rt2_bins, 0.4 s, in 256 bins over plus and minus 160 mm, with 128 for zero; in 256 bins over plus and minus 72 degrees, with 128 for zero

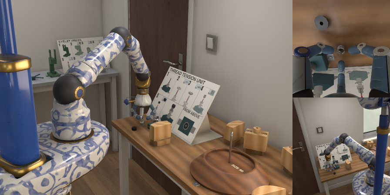R 605 87 26, 0 0 -100, 86 51 0, 38, tips 0 -27 133, 23 13 132, -23 14 133. Base. Camera -722 -927 719, 76 57 -32, 60 -80 0

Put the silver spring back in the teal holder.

0 128 127 121 128 128 128 196 128 130 128 126 127 128 130 126 128 128 128 128
